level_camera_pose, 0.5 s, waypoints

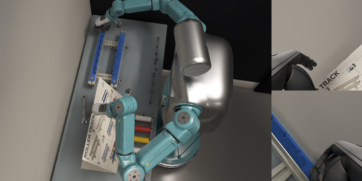R -146 1503 1097, 1 100 0, -100 1 -4, 2, tips 17 34 106, 18 58 107, 7 45 63. L -97 1223 439, 0 100 0, 99 0 -14, 96, tips 15 12 123, 21 -106 124, 4 -106 125. Base. Camera 2365, 4 91 42, 100 -4 0
R464876524501600500400501496002t500500500i500500500m500500500 L476806360500600500599500486096t500500500i500500500m500500500 B500500500

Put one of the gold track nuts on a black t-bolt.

R464876524500600500429501570000t500505497i501494497
